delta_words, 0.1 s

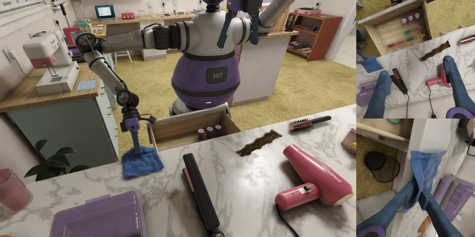R -168 504 455, 21 66 -72, 18 -75 -63, 2. L 182 157 588, 0 100 0, 97 0 23, 100. Camera 694, -2 61 79, 100 3 0

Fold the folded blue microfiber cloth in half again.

R right 2 up 13 near 1 tipaway 4 tipleft 1 close 2 L right 0
